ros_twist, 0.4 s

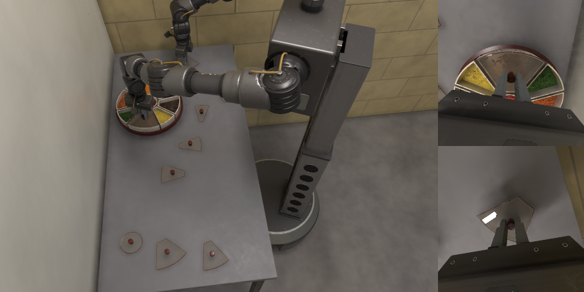R 599 -277 24, 1 0 -100, 6 -100 0, 16. L 626 144 76, 0 4 -100, 100 6 0, 16. Base. Camera 33 919 1257, 17 -52 -84, -95 -30 0

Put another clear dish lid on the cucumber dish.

right_twist: {linear: {x: 0.000, y: 0.000, z: 0.000}, angular: {x: 0.00, y: 0.00, z: 0.00}}
right_gripper: {position: 0.000}
left_twist: {linear: {x: 0.000, y: 0.000, z: 0.000}, angular: {x: 0.00, y: 0.00, z: 0.00}}
left_gripper: {position: 0.028}
cmd_vel: {linear: {x: 0.000, y: 0.000}, angular: {z: 0.000}}
